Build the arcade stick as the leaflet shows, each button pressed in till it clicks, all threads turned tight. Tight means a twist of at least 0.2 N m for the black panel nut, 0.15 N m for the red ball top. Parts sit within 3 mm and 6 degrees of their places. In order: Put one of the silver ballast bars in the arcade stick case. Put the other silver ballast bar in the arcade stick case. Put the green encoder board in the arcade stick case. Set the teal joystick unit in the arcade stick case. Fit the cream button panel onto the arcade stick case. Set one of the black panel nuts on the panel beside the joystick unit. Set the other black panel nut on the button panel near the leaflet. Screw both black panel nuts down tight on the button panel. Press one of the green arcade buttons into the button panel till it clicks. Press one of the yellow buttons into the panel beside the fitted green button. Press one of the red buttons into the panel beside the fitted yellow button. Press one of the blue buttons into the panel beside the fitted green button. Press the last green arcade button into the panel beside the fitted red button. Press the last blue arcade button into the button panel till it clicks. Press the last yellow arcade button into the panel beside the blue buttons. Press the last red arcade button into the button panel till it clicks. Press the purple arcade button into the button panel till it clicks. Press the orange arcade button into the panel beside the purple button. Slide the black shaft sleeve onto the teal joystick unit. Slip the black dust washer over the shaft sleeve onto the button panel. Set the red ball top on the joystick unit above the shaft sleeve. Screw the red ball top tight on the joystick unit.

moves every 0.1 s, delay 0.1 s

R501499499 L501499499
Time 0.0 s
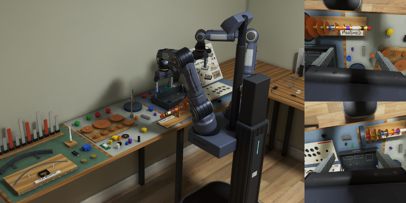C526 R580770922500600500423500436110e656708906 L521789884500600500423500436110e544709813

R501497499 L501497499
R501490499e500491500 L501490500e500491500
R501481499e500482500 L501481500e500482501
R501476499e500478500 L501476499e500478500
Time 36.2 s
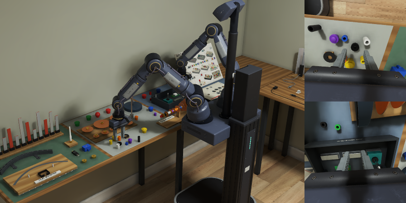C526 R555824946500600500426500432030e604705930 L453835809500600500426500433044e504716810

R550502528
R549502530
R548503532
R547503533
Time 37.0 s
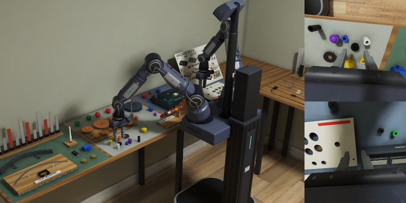C526 R596826972500600499426499432030e630704941 L453835809500600500426500433044e504716810

R543501538
R542500539
R539499538
R538498539
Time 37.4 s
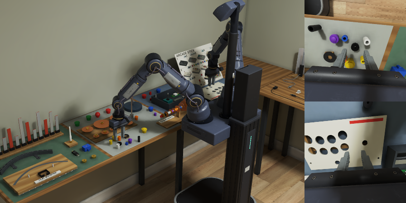C526 R615827988500600499426499432030e638707946 L453835809500600500426500433044e504716810

R531498534
R520501524
R511503514
R505502506
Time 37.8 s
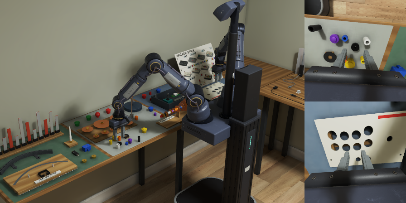C526 R628827999500600499426499432030e643711951 L453834809500600500426500433044e504716810

hold
hold
hold
R501510500 L501507499
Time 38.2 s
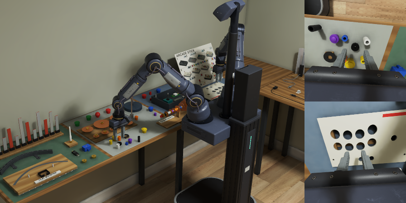C526 R629827999500600500426500432030e643712952 L453835809500600500426500433044e504716810

R501522501 L501514499
R500529501 L501518500
R501530500 L501519500
R501525499 L501516499
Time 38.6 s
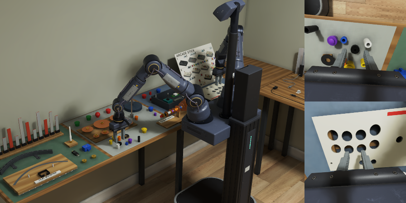C526 R629835999500600499426500432030e642716956 L453840809500600500426500433044e501719810

R501519499 L501512499
R501510500 L501506499
L501502499
hold
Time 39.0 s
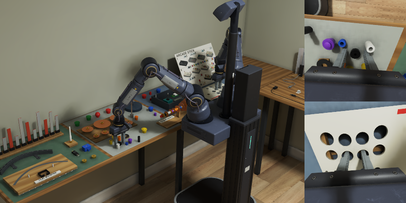C526 R629844999500600500426500432030e641721961 L453845809500600500426500433044e499723810

R500499499500500500476 L501499500500500500474
L501499500
hold
hold
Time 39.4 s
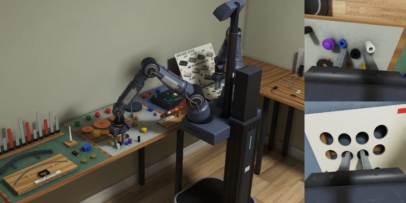C526 R629844999500600500426500432018e641721961 L453845809500600500426500433043e499723810

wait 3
L500500499500500500492
hold
hold
L501500500
R501497500
R501487500
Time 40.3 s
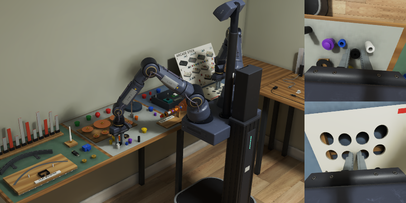C526 R629844999500600500426500432009e641721961 L453845809500600500426500433026e499723810

R500474499
R497461496
R493453492
R484454487
